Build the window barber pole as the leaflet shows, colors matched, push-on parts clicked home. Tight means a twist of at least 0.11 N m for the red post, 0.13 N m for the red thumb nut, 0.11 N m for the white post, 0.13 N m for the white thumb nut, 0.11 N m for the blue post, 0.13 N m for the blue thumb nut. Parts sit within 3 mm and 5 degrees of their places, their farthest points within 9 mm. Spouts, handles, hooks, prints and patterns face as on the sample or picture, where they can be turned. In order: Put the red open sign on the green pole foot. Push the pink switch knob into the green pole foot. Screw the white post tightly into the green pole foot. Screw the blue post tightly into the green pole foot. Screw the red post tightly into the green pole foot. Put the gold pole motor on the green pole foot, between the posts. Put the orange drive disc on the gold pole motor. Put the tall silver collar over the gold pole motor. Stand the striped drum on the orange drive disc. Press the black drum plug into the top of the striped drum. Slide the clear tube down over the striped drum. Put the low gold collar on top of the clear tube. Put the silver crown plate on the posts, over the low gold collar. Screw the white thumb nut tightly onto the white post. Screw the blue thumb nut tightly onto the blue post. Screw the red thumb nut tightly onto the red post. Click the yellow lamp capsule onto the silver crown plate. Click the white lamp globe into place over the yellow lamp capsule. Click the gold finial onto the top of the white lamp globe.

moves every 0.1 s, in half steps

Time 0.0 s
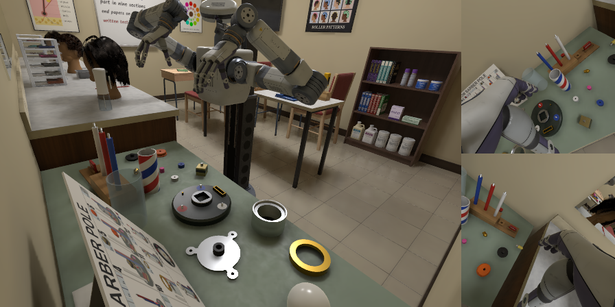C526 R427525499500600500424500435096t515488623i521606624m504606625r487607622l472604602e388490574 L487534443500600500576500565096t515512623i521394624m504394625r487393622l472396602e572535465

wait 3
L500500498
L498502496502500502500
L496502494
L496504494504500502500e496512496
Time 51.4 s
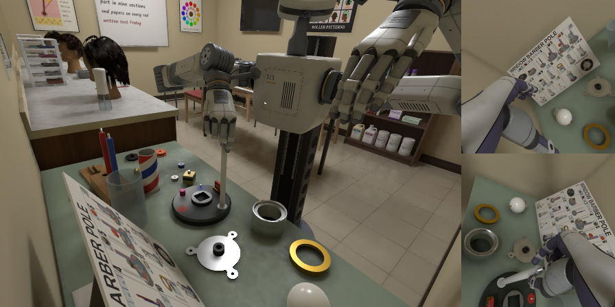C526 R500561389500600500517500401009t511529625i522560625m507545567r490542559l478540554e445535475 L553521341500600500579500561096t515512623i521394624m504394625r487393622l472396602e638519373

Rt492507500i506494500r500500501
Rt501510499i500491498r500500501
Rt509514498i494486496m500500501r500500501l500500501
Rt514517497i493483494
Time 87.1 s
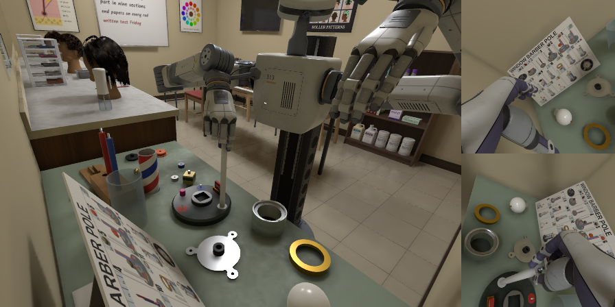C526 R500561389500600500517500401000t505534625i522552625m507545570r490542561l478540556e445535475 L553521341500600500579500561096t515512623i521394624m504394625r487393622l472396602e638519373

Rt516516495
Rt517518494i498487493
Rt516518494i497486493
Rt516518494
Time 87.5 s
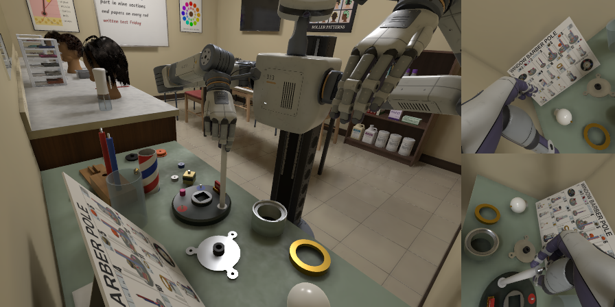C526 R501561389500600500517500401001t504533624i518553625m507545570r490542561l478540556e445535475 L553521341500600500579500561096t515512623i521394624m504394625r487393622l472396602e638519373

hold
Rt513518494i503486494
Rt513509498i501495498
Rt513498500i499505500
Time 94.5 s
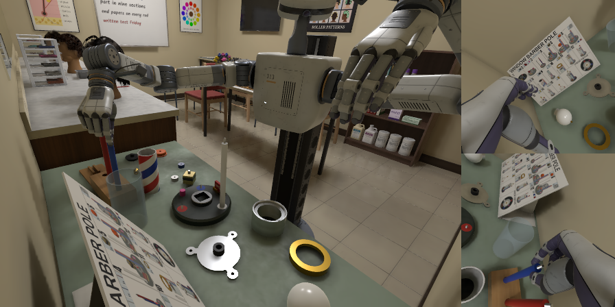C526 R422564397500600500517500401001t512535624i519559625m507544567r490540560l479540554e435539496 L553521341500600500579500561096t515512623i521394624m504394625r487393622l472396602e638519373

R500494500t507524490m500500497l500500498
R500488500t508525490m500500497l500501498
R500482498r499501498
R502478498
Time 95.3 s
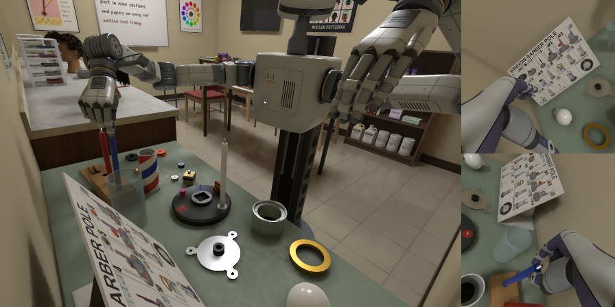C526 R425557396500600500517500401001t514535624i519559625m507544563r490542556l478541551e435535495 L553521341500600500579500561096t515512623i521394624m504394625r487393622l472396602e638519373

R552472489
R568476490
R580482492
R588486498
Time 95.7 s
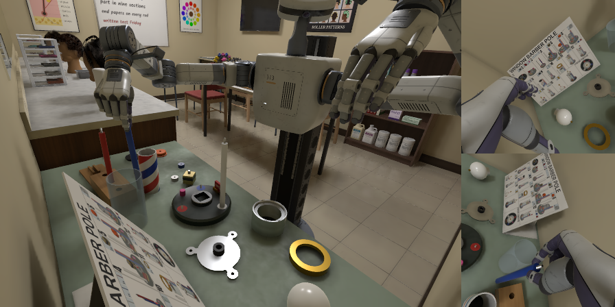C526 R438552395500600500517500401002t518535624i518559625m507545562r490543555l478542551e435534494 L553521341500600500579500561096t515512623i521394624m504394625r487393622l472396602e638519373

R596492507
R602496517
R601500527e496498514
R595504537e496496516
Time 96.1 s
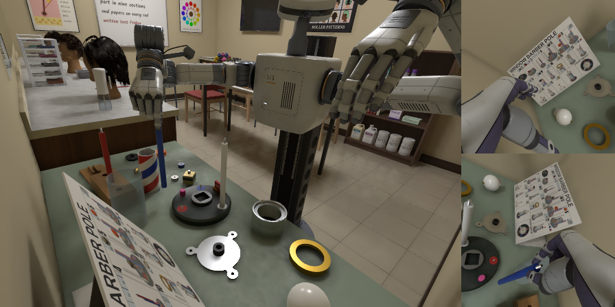C526 R455551396500600500517500401002t519535624i518559625m507545562r490543555l478542551e435534495 L553521341500600500579500561096t515512623i521394624m504394625r487393622l472396602e638519373

R587506542e493496520
R577510544e496504518 Le500502500
R565510544
R555510542
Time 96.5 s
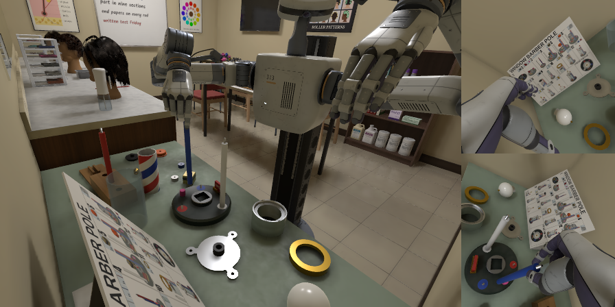C526 R474553406500600500516500401002t519535624i518559625m507545562r490543555l478542551e434534498 L553521341500600500579500561096t515512623i521394624m504394625r487393622l472396602e638519373

R539510533
R527512527
R519512519t502525489
R514508512
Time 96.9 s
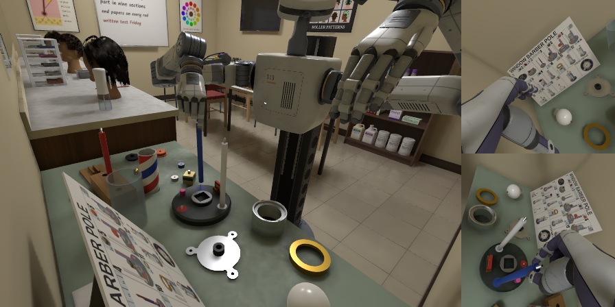C526 R480555411500600500517500401002t519535624i518559625m507545562r490543555l478542551e433535501 L553521341500600500579500561096t515512623i521394624m504394625r487393622l472396602e638519373

R508506506
R502506502
R500504500
hold
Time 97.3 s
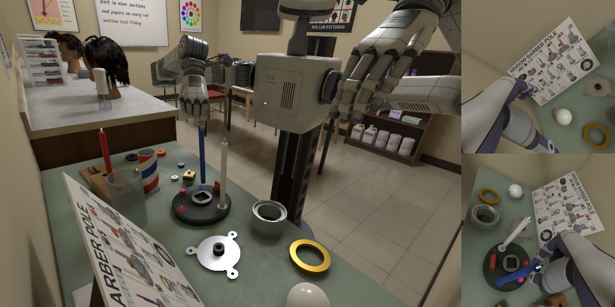C526 R481556413500600500517500401002t518535624i518559625m507545562r490543555l478542551e433536501 L553521341500600500579500561096t515512623i521394624m504394625r487393622l472396602e638519373

hold
hold
R498500500498500500500
R496500500
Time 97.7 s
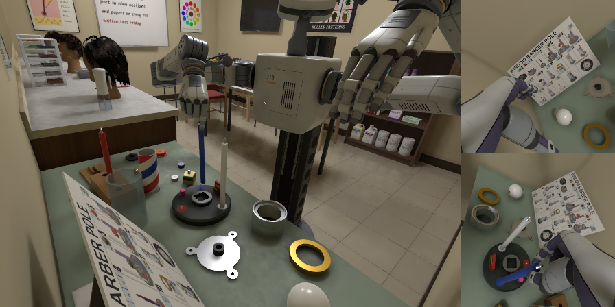C526 R481556413500600500517500401002t518535624i518559625m507545562r490543555l478542551e433536501 L553521341500600500579500561096t515512623i521394624m504394625r487393622l472396602e638519373

hold
R496500500498500500500
R496500498
R496500500498500500500
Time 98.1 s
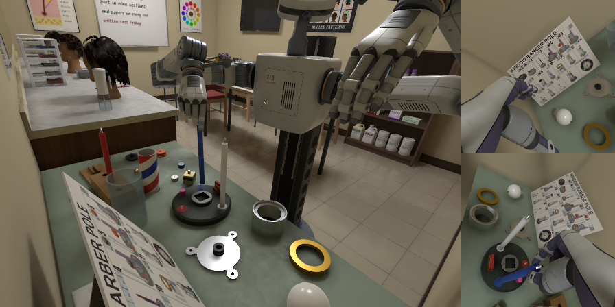C526 R480557412500600498517498401002t518535624i518559625m507545562r490543555l478542551e433536502 L553521341500600500579500561096t515512623i521394624m504394625r487393622l472396602e638519373

R498500500
R498500500
R498500500
hold
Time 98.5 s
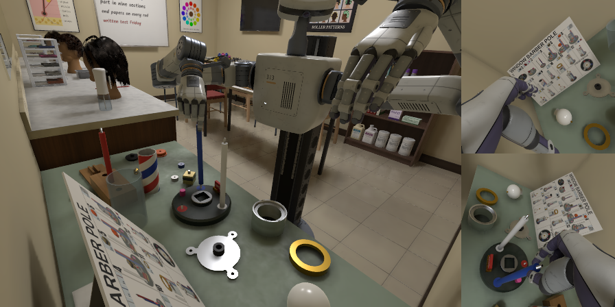C526 R480557412500600498517498401002t518535624i518559625m507545562r490543555l478542551e433537503 L553521341500600500579500561096t515512623i521394624m504394625r487393622l472396602e638519373

R500500500
R500500500498500500500
hold
hold
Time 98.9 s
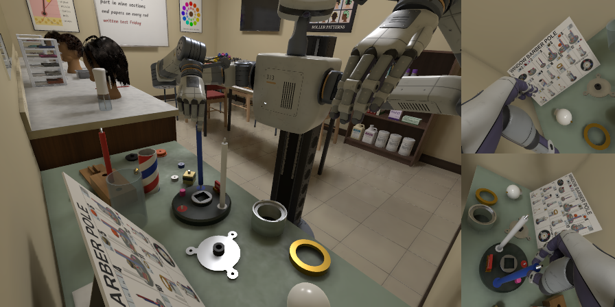C526 R480557412500600497517497401002t518535624i518559625m507545562r490543555l478542551e433537503 L553521341500600500579500561096t515512623i521394624m504394625r487393622l472396602e638519373

R502504500
R504510498
R502512498
R500512498
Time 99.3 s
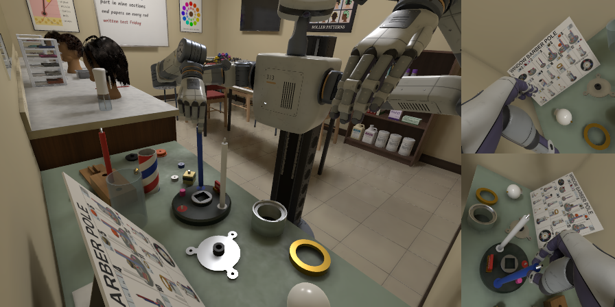C526 R480558412500600497517497401002t518535624i518559625m507545562r490543555l478542551e433538503 L553521341500600500579500561096t515512623i521394624m504394625r487393622l472396602e638519373

R500512500
R500510500
hold
hold
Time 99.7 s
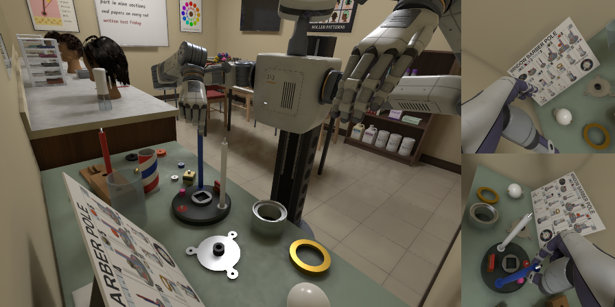C526 R481560412500600497517497401003t519534624i519558625m507545562r490543555l478542551e433539503 L553520342500600500579500561096t515512623i521394624m504394625r487393622l472396602e638519373

hold
Rt500509497i500491497m500500501r500500501l500500501
Rt500496500i500504500m500500502r500499502
Rt499496500i501505500m500500503l500499502
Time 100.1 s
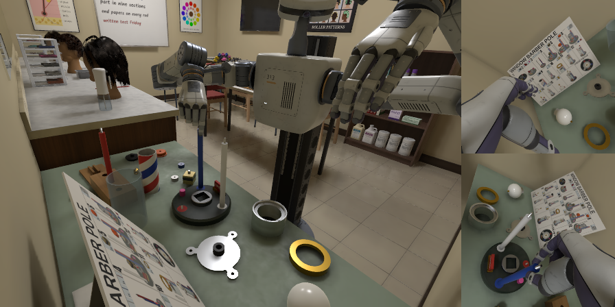C526 R480560412500600497517497401006t520532624i518560625m507545564r490542557l478542551e433539503 L553521341500600500579500561096t515512623i521394624m504394625r487393622l472396602e638519373

Rt495498500i505503500r500499502l501499502
Rt490501500i509500500m500500502r500500502
Rt488504500i510496500m500499502r500500502l501500502
Rt492506500i507494500r500500502
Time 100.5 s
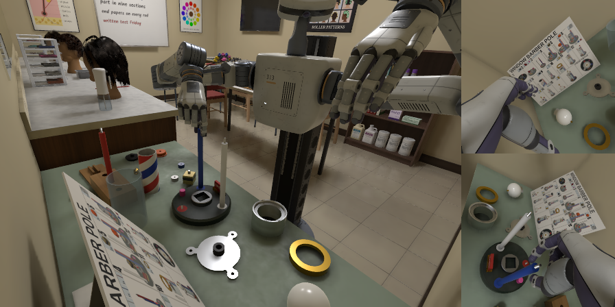C526 R480560412500600497517497401006t510532624i527561625m507545566r490541559l478541553e433539503 L553521341500600500579500561096t515512623i521394624m504394625r487393622l472396602e638519373

Rt501509499i500491498m500500502
Rt509514498i493486496
Rt512516496i491483494
Rt514511497i493486495r500500501l500500501
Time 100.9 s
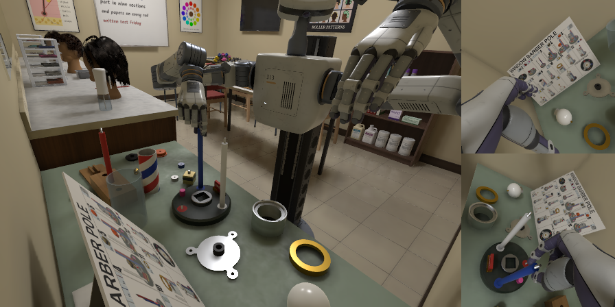C526 R480560412500600497517497401000t509538624i527555625m507545568r490541560l479541554e433539503 L553521341500600500579500561096t515512623i521394624m504394625r487393622l472396602e638519373

Rt514511496
Rt514513495i493485493m500500501
Rt513515494i493485492
Rt512517494i493484492
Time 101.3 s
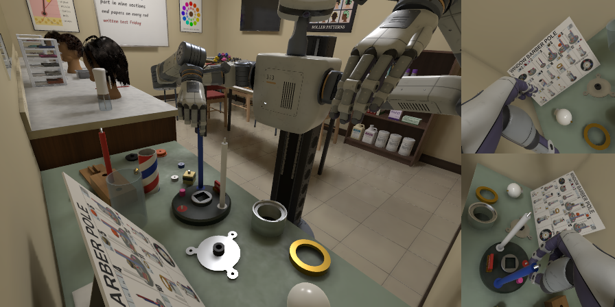C526 R480560412500600497517497401001t513535625i524557625m507545569r490541561l478541555e433539503 L553521341500600500579500561096t515512623i521394624m504394625r487393622l472396602e638519373

Rt511519493
Rt510520492i497482492
hold
hold
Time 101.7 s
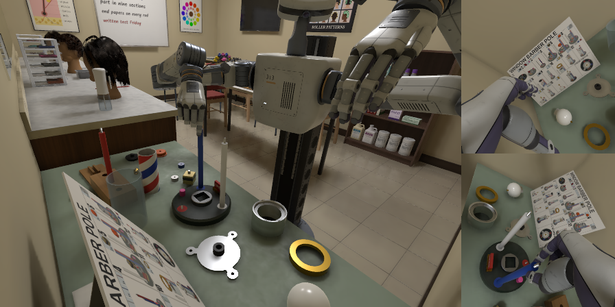C526 R480560412500600497517497401002t519534625i517558625m507545569r490541561l478541555e433539503 L553521341500600500579500561096t515512623i521394624m504394625r487393622l472396602e638519373

Rt504500499i499501500
Rt504497499i499504500
Rt504497499i499505500
Rt498498500i502504500
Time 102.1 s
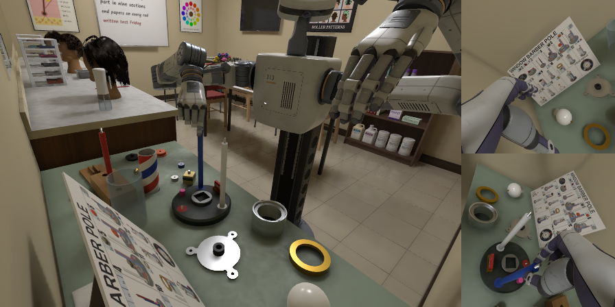C526 R480560412500600497517497401008t523531624i516562625m507545569r490541561l478541555e433539503 L553521341500600500579500561096t515512623i521394624m504394625r487393622l472396602e638519373

Rt490500500i508501500
R500500500t486503500i513497500
Rt487506500i512495500
Rt495508499i505493499
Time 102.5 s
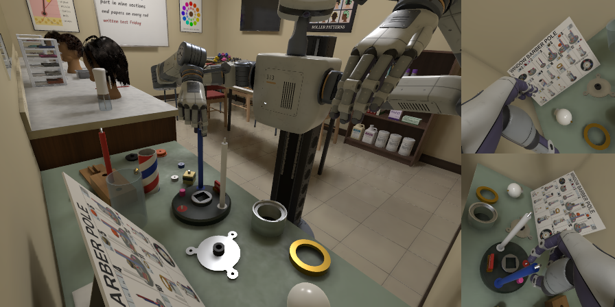C526 R480560412500600497517497401003t508534624i530559625m507545569r490541561l478541555e433539503 L553521341500600500579500561096t515512623i521394624m504394625r487393622l472396602e638519373

Rt505512498i496488497
Rt511516496i491483494
Rt515512497
Ri494486495
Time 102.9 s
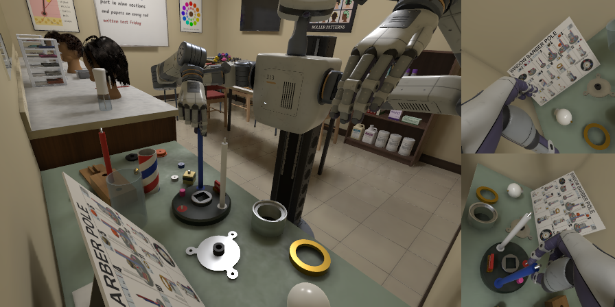C526 R480560412500600497517497401000t510537624i527556625m507545569r490541561l478541555e433539503 L553521341500600500579500561096t515512623i521394624m504394625r487393622l472396602e638519373

Rt514513496i494486494
Rt513515495i494485493
Rt512516494i493484492
Rt512518493
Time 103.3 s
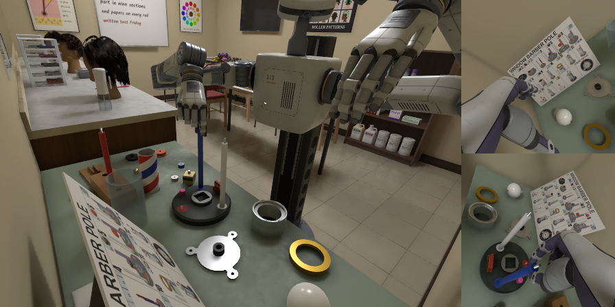C526 R480560412500600497517497401001t513535625i523557626m507545569r490541561l478541555e433539503 L553521341500600500579500561096t515512623i521394624m504394625r487393622l472396602e638519373

Rt511519492i495482492
hold
hold
Rt507501499i495500499
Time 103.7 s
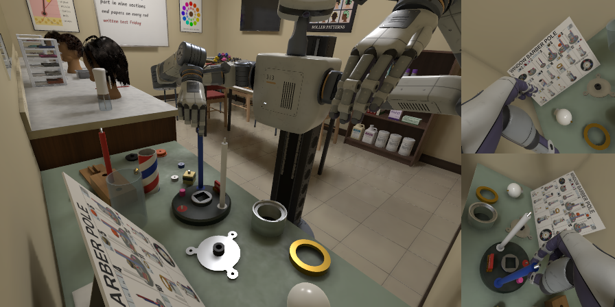C526 R480560412500600497517497401002t515534625i521558626m507545569r490541561l478541555e433539503 L553521341500600500579500561096t515512623i521394624m504394625r487393622l472396602e638519373

Rt507498499i494503499
Rt507497499i495504499
Rt502498500i500504500
Rt494499500i506502500
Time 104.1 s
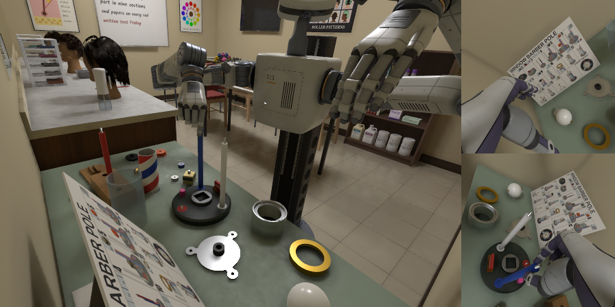C526 R480560412500600497517497401009t522530624i516562625m507545569r490541561l478541555e433539503 L553521341500600500579500561096t515512623i521394624m504394625r487393622l472396602e638519373

Rt488502500i512499500
Rt486505500i513495500
Rt491507500i508494500
Rt501510499i499490498
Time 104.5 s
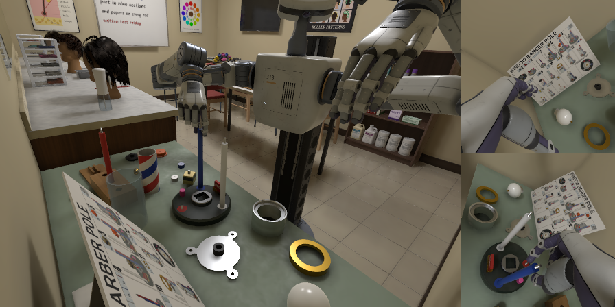C526 R480560412500600497517497401001t508535624i530558625m507545569r490541561l478541555e433539503 L553521341500600500579500561096t515512623i521394624m504394625r487393622l472396602e638519373

Rt509515497i492485495
Rt512516495i491483493
Rt514512497i493486495
Rt514512496
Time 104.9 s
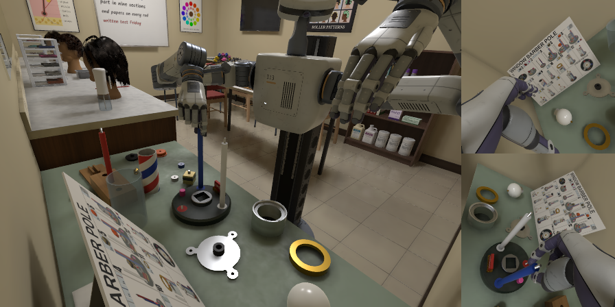C526 R480560412500600497517497401000t510537625i526556625m507545569r490541561l478541555e433539503 L553521341500600500579500561096t515512623i521394624m504394625r487393622l472396602e638519373

Rt514513495i494485493
R500502500t513516494
Rt512518493i495483492
Rt511519492
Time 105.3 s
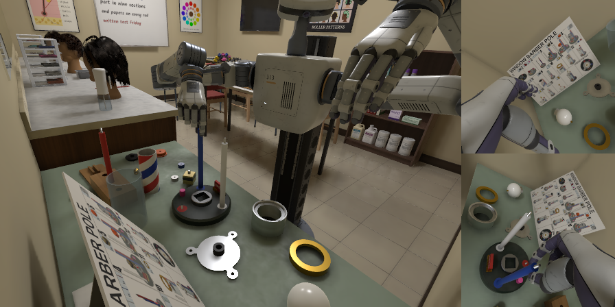C526 R480560412500600497517497401002t514534625i524557626m507545569r490541561l478541555e433539503 L553521341500600500579500561096t515512623i521394624m504394625r487393622l472396602e638519373

Rt510520492i496482492
hold
hold
Rt507500500i494502500
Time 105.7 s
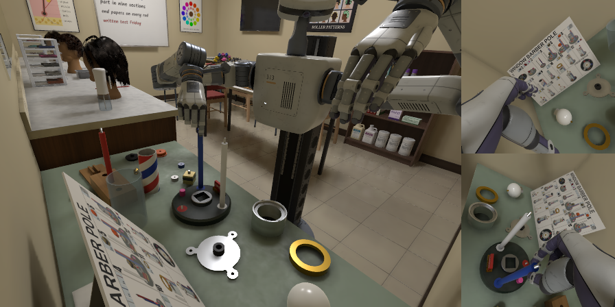C526 R480560412500600497517497401003t516534625i521558626m507545569r490541561l478541555e433539503 L553521341500600500579500561096t515512623i521394624m504394625r487393622l472396602e638519373

Rt507497500i494505500
Rt506497499
Rt498498499i503503499
Rt490500499i510500499
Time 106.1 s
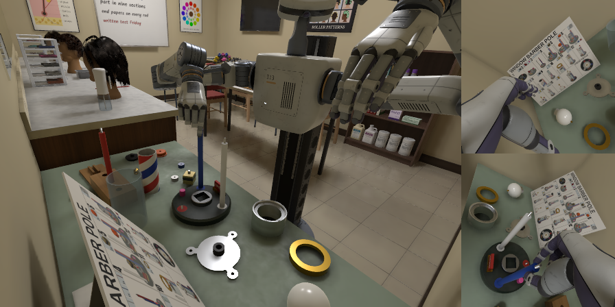C526 R480560412500600497517497401008t522530624i516562625m507545569r490541561l478541555e433539503 L553521341500600500579500561096t515512623i521394624m504394625r487393622l472396602e638519373

Rt486504500i514497500
Rt489506500i511495500
Rt497509499i503492499
Rt506513498i494486497
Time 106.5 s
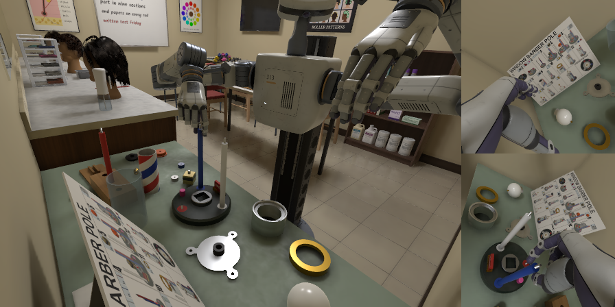C526 R480560412500600497517497401000t508537624i530556625m507545569r490541561l478541555e433539503 L553521341500600500579500561096t515512623i521394624m504394625r487393622l472396602e638519373

Rt512516496i491483494
Rt514511498i492486495
Rt514512497i493486494
Rt513513495i493486493
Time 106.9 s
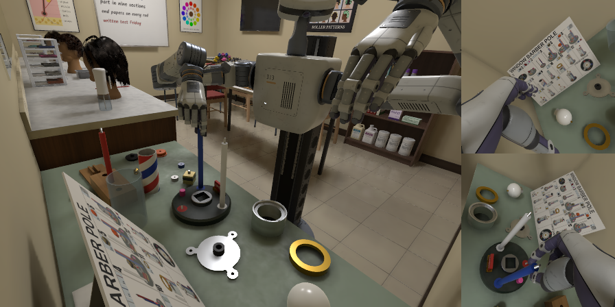C526 R480560412500600497517497401000t512536625i526556626m507545569r490541561l478541555e433539503 L553521341500600500579500561096t515512623i521394624m504394625r487393622l472396602e638519373

Rt512515494i494484492
Rt512517493
Rt511518493
Rt510520492i496482492
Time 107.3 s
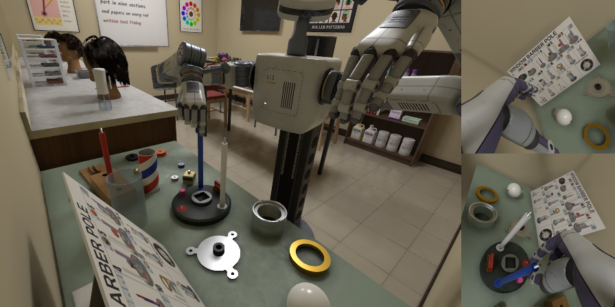C526 R480560412500600497517497401002t515534625i523558626m507545569r490541561l478541555e433539503 L553521341500600500579500561096t515512623i521394624m504394625r487393622l472396602e638519373

hold
Ri498481492
Rt504501499i499500500
Rt503498499i500504500
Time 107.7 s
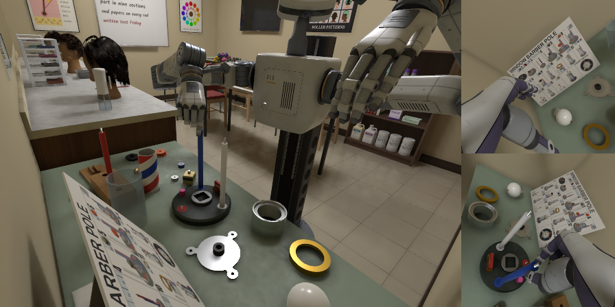C526 R480560412500600497517497401004t521533624i516559625m507545569r490541561l478541555e433539503 L553521341500600500579500561096t515512623i521394624m504394625r487393622l472396602e638519373

Rt502496500i499505500
Rt499497500i502504500
Rt492499500i508502500
Rt487503500i513498500
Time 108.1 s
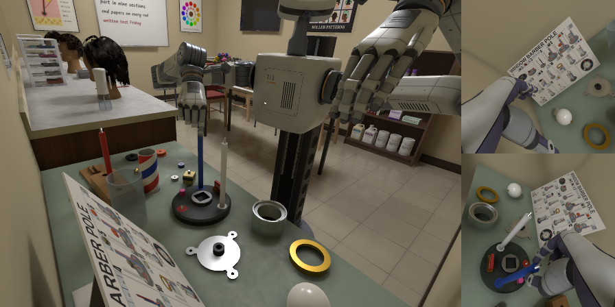C526 R480560412500600497517497401009t517530624i521563625m507545569r490541561l478541555e433539503 L553521341500600500579500561096t515512623i521394624m504394625r487393622l472396602e638519373

Rt486506500i512495500
R500500500t493507499i506493499
Rt503511498i498489497
Rt511515497i492484495
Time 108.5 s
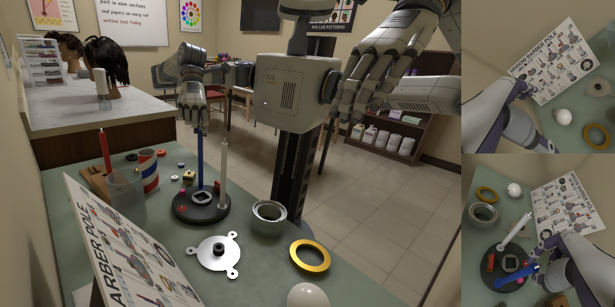C526 R480560412500600497517497401000t509537624i529555624m507545569r490541561l478541555e433539503 L553521341500600500579500561096t515512623i521394624m504394625r487393622l472396602e638519373

Rt512516496i491483494
Rt514511497i493486495
Rt514512496
Rt514514495i494485493
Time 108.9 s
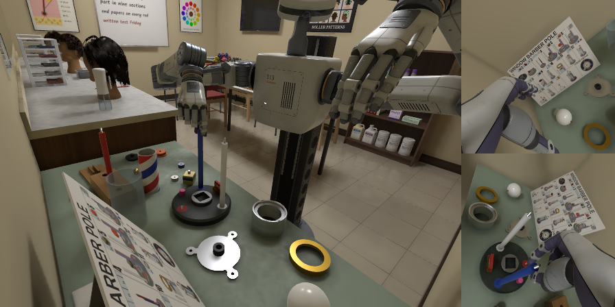C526 R480560412500600497517497401000t511536624i527555626m507545569r490541561l478541555e433539503 L553521341500600500579500561096t515512623i521394624m504394625r487393622l472396602e638519373

Rt513515494i493484492
Rt513517493
Ri494483492
Rt512519492
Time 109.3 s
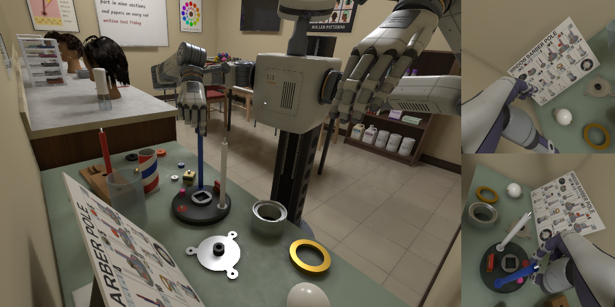C526 R480560412500600497517497401002t513534624i522557626m507545569r490541561l478541555e433539503 L553521341500600500579500561096t515512623i521394624m504394625r487393622l472396602e638519373

hold
Ri498481492
Rt507499500i495502500
Rt506497500i496505500
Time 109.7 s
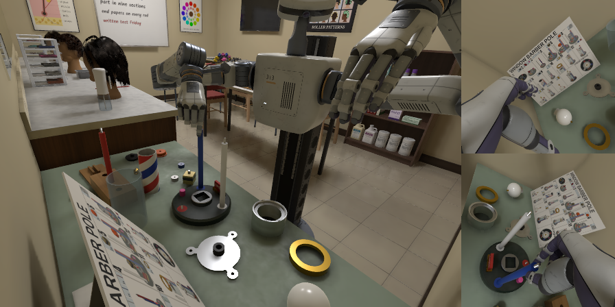C526 R480560412500600497517497401004t520532625i516559626m507545569r490541561l478541555e433539503 L553521341500600500579500561096t515512623i521394624m504394625r487393622l472396602e638519373

Rt503497500i499505500
Rt496498499i505503499
Rt488501500i511500500
Rt486504500i514496500
